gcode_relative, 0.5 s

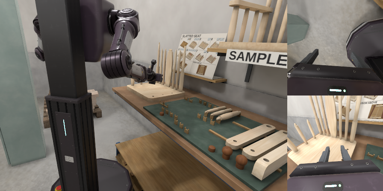R 358 -345 919, 92 -24 -30, -25 -97 0, 36. L 188 271 573, -1 23 -97, -29 -93 -21, 110. Base. Camera -720 -475 1162, 93 20 -32, 22 -98 3

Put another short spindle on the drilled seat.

T1 G91 G1 X1.7 Y-12.6 Z-6.5 A-2.6 B4.0 C-3.7 S29.0
T2 G91 G1 X-0.5 Y-0.6 Z0.4
M100 (base) 0.2 0.4 0.0
